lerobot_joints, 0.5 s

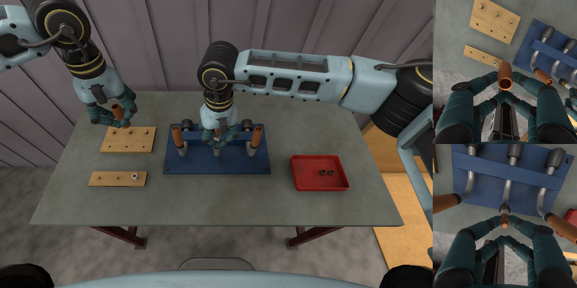R joints 86 18 -92 95 -94 88 -25, 438 -4 181, 0 0 -100, 21 -98 0, 5, tips 19 -10 129, 19 11 130, -19 5 128, -19 -4 128. L joints 97 59 -89 113 -84 95 -13, 438 228 264, 0 0 -100, 39 -92 0, 16, tips 18 16 130, 19 -16 130, -19 -5 126, -19 5 126. Torso joints 797. Base. Head 0 57. Camera 124 2 634, 55 0 -84, 0 -100 0
{"right_j1.pos": 86.4, "right_j2.pos": 17.9, "right_j3.pos": -91.8, "right_j4.pos": 94.7, "right_j5.pos": -93.7, "right_j6.pos": 87.6, "right_j7.pos": -25.2, "right_grip.pos": 4, "right_thumb_x.pos": 18.5, "right_thumb_y.pos": -10.3, "right_thumb_z.pos": 129.4, "right_index_x.pos": 18.6, "right_index_y.pos": 10.5, "right_index_z.pos": 130.4, "right_middle_x.pos": -18.6, "right_middle_y.pos": 5.0, "right_middle_z.pos": 127.6, "right_ring_x.pos": -18.6, "right_ring_y.pos": -4.3, "right_ring_z.pos": 127.6, "left_j1.pos": 97.4, "left_j2.pos": 58.8, "left_j3.pos": -89.5, "left_j4.pos": 112.7, "left_j5.pos": -83.8, "left_j6.pos": 94.7, "left_j7.pos": -13.2, "left_grip.pos": 14, "left_thumb_x.pos": 18.5, "left_thumb_y.pos": 16.3, "left_thumb_z.pos": 129.9, "left_index_x.pos": 18.6, "left_index_y.pos": -15.7, "left_index_z.pos": 129.8, "left_middle_x.pos": -18.6, "left_middle_y.pos": -4.8, "left_middle_z.pos": 125.8, "left_ring_x.pos": -18.6, "left_ring_y.pos": 4.7, "left_ring_z.pos": 125.9, "t1.pos": 796.9, "forward.pos": 0.0, "left.pos": 0.0, "turn_left.pos": 0.0, "pan.pos": 0.2, "tilt.pos": 56.7}

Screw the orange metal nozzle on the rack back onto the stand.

{"right_j1.pos": 85.1, "right_j2.pos": 13.3, "right_j3.pos": -89.9, "right_j4.pos": 88.8, "right_j5.pos": -94.8, "right_j6.pos": 88.9, "right_j7.pos": 49.9, "right_grip.pos": 0, "right_thumb_x.pos": 18.7, "right_thumb_y.pos": 16.6, "right_thumb_z.pos": 112.1, "right_index_x.pos": 18.6, "right_index_y.pos": -29.8, "right_index_z.pos": 97.9, "right_middle_x.pos": -18.6, "right_middle_y.pos": -27.9, "right_middle_z.pos": 99.7, "right_ring_x.pos": -18.6, "right_ring_y.pos": 28.6, "right_ring_z.pos": 100.1, "left_j1.pos": 97.4, "left_j2.pos": 58.7, "left_j3.pos": -89.5, "left_j4.pos": 112.7, "left_j5.pos": -83.8, "left_j6.pos": 94.8, "left_j7.pos": -13.1, "left_grip.pos": 1, "left_thumb_x.pos": 18.5, "left_thumb_y.pos": -12.6, "left_thumb_z.pos": 114.0, "left_index_x.pos": 17.6, "left_index_y.pos": 27.3, "left_index_z.pos": 96.8, "left_middle_x.pos": -18.6, "left_middle_y.pos": 23.6, "left_middle_z.pos": 104.2, "left_ring_x.pos": -18.6, "left_ring_y.pos": -24.3, "left_ring_z.pos": 102.9, "t1.pos": 797.1, "forward.pos": 0.0, "left.pos": 0.1, "turn_left.pos": 0.0, "pan.pos": 0.2, "tilt.pos": 56.7}
